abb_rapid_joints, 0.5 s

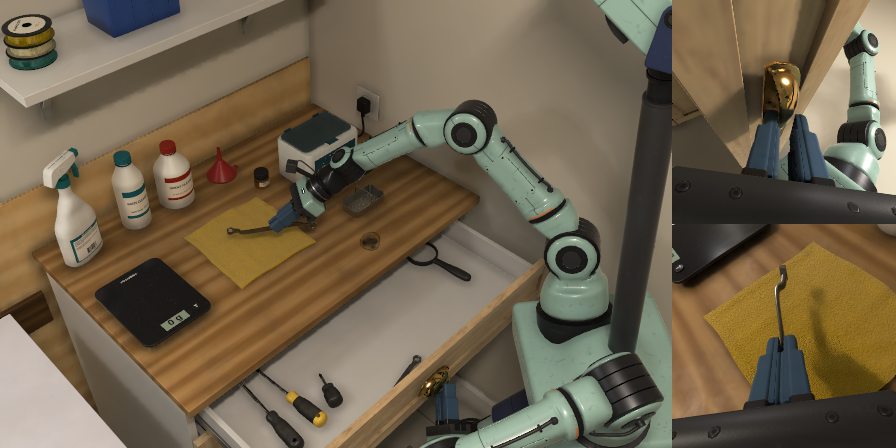R joints 15 29 -9 84 62 23 86, 560 -359 188, 74 17 -65, 22 -98 0, 3. L joints 18 87 -3 100 67 99 48, 187 -20 18, 0 -88 48, -43 43 79, 15. Torso joints 276. Camera 414 917 1329, 0 -75 -67, -100 0 0
T_ROB_R: MoveAbsJ [15.1,29.3,-9.0,84.0,62.1,23.1,85.5], vmax, fine, tool0;
T_ROB_R: g_MoveTo 3.3;
T_ROB_L: MoveAbsJ [17.9,86.7,-3.2,100.4,66.5,98.7,48.2], vmax, fine, tool0;
T_ROB_L: g_MoveTo 14.7;
Set_torso [275.9];

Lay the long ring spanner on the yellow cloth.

T_ROB_R: MoveAbsJ [12.2,47.8,-18.3,56.8,56.2,25.8,105.4], vmax, fine, tool0;
T_ROB_R: g_MoveTo 0.1;
T_ROB_L: MoveAbsJ [17.9,86.5,-3.1,100.8,66.6,98.7,48.0], vmax, fine, tool0;
T_ROB_L: g_MoveTo 0.1;
